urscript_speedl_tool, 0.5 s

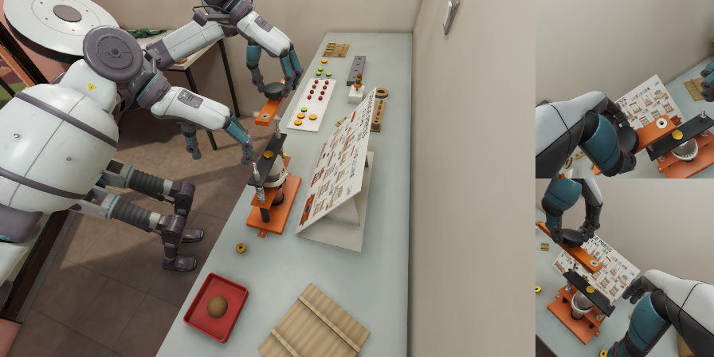R -149 375 421, 1 100 0, 99 -1 -17, 96, tips 22 0 153, 34 116 155, 9 117 155. L -21 337 619, 0 100 0, -94 0 34, 47, tips 20 -23 153, 34 -91 154, 9 -91 154. Base. Camera 697, -8 74 66, 99 11 0

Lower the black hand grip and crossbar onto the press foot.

speedl(in_tool([-0.124, -0.128, 0.089, 0.00, 0.00, -0.31]), a=5) # right
rq_move(48) # right
set_thumb([0.000, 0.000, 0.000]) # right
set_index([0.000, 0.000, 0.000]) # right
set_middle([0.000, 0.000, 0.000]) # right
speedl(in_tool([0.134, -0.009, 0.003, 0.00, 0.00, 0.00]), a=5) # left
rq_move(185) # left
set_thumb([0.000, 0.000, 0.000]) # left
set_index([0.000, 0.000, 0.000]) # left
set_middle([0.000, 0.000, 0.000]) # left
set_base([0.000, 0.000, 0.000])
